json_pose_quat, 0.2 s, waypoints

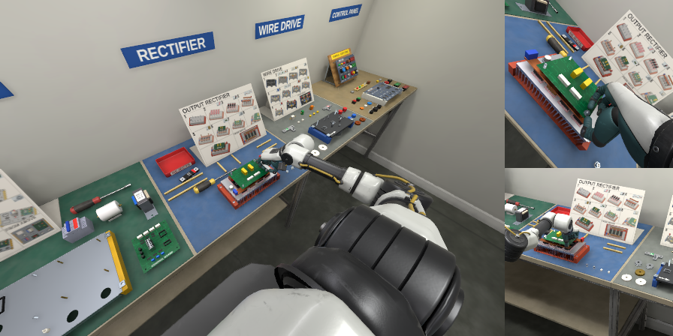R 426 -445 82, 7 3 -100, 95 31 8, 7, tips 16 31 106, 20 61 108, 6 44 64, -10 42 57, -22 41 52. Base. Head -39 48. Camera 51 -56 698, 52 -42 -75, -63 -77 0
{"arm": {"position": [0.426, -0.445, 0.082], "rotation": [0.023, 0.587, 0.808, 0.032], "gripper": 0.007, "thumb": [0.016, 0.031, 0.106], "index": [0.020, 0.061, 0.108], "middle": [0.006, 0.044, 0.064], "ring": [-0.010, 0.042, 0.057], "little": [-0.022, 0.041, 0.052]}, "base": [0.000, 0.000, 0.000], "head": [-0.685, 0.838]}

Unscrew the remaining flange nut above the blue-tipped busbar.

{"arm": {"position": [0.425, -0.444, 0.083], "rotation": [0.031, 0.694, 0.719, 0.029], "thumb": [0.016, 0.031, 0.107], "index": [0.019, 0.062, 0.108], "middle": [0.006, 0.044, 0.070], "ring": [-0.010, 0.039, 0.061], "little": [-0.022, 0.041, 0.056]}}
